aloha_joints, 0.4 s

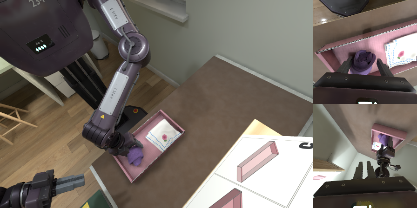R joints -8 48 8 105 -68 13 173, 456 -222 255, 35 81 -47, -86 8 -51, 12. L joints 63 -7 -107 64 -73 -33 -37, 424 -48 51, 21 17 -96, 32 92 24, 74. Torso joints 826. Base. Camera 696 -22 736, -46 28 -84, 68 72 -14
[1.104, -0.120, -1.861, 1.114, -1.270, -0.576, -0.643, 0.67, -0.131, 0.840, 0.136, 1.829, -1.185, 0.232, 3.011, 0.11, 0.826, 0.000, 0.000, 0.000]

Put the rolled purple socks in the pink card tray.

[1.104, -0.127, -1.858, 1.110, -1.277, -0.575, -0.637, 0.68, -0.131, 0.839, 0.137, 1.829, -1.185, 0.232, 3.011, 0.11, 0.826, 0.000, 0.000, 0.000]
